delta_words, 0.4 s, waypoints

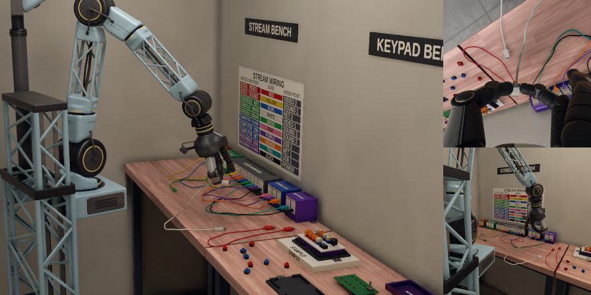R -1 647 2283, 28 96 4, 14 -9 99, 11, tips 0 -20 159, 30 105 171, 0 15 161, -30 105 171. Base. Camera 818, 0 23 97, 100 -1 0

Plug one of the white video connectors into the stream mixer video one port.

R left 4 up 4 away 19 tipnear 1 ccw 1 tipright 2 close 11t500515491i500496502m500476485r500495502 B500500500
